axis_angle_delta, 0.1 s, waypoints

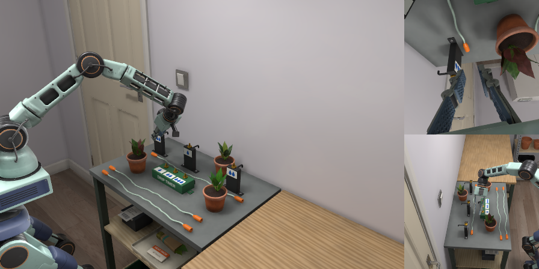R 614 -45 161, 10 66 -74, -99 -3 -16, 30. Camera -211 -1222 827, 62 66 -42, 73 -68 0

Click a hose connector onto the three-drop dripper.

position: 1.4 2.9 -7.8; rotation: 0.50 0.10 -0.86 8.7
